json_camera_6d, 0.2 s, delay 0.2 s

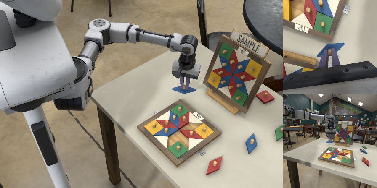R 190 -36 1475, 2 70 72, -94 -22 24, 11. Base. Camera 1921, -2 -70 -71
{"arm": {"position": [0.190, -0.036, 1.475], "rotation": [-0.330, 0.682, -0.653, -0.944, -0.224, 0.244], "gripper": 0.011}, "base": [0.000, 0.000, 0.000]}

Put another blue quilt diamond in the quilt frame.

{"arm": {"position": [0.199, 0.035, 1.406], "rotation": [-0.114, 0.708, -0.697, -0.993, -0.066, 0.096], "gripper": 0.000}, "base": [0.000, 0.000, 0.000]}
